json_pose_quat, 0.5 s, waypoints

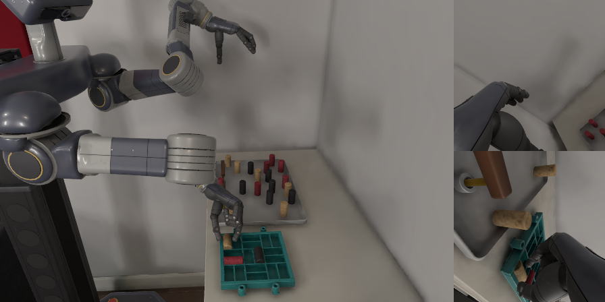R 443 -130 898, -6 -71 -70, 100 0 -9, 15, tips 14 26 125, 15 67 126, 6 43 69, -10 40 64, -22 40 57. L 490 304 1288, 31 8 -95, -95 12 -30, 96, tips 15 12 123, 21 -106 124, 4 -106 125, -13 -107 122, -28 -104 102. Base. Camera 441 -769 1471, 1 89 -45, 100 -2 -2
{"right": {"position": [0.443, -0.130, 0.898], "rotation": [0.241, 0.641, 0.665, -0.300], "gripper": 0.015, "thumb": [0.014, 0.026, 0.125], "index": [0.015, 0.067, 0.126], "middle": [0.006, 0.043, 0.069], "ring": [-0.010, 0.040, 0.064], "little": [-0.022, 0.040, 0.057]}, "left": {"position": [0.490, 0.304, 1.288], "rotation": [0.146, -0.658, 0.736, -0.073], "gripper": 0.096, "thumb": [0.015, 0.012, 0.123], "index": [0.021, -0.106, 0.124], "middle": [0.004, -0.106, 0.125], "ring": [-0.013, -0.107, 0.122], "little": [-0.028, -0.104, 0.102]}, "base": [0.000, 0.000, 0.000]}

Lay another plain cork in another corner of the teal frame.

{"right": {"position": [0.476, -0.107, 0.944], "rotation": [0.160, 0.671, 0.693, -0.210], "thumb": [0.015, 0.025, 0.125], "index": [0.015, 0.068, 0.126], "middle": [0.006, 0.043, 0.072], "ring": [-0.010, 0.041, 0.066], "little": [-0.022, 0.040, 0.058]}}
